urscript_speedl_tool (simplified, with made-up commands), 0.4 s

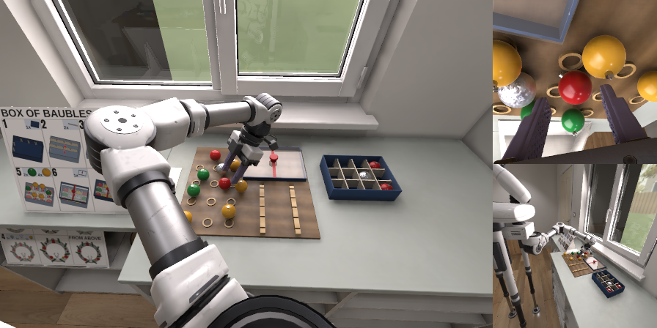R -49 497 455, -46 85 -26, 50 0 -87, 51. Base. Head 16 45. Camera 560, 0 71 71, 100 0 0

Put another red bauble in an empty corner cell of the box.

speedl(in_tool([-0.003, 0.010, 0.008, 0.22, 0.04, -0.07]), a=5)
rq_move(137)
set_base([0.000, 0.000, 0.000])
set_head([0.00, 0.00])
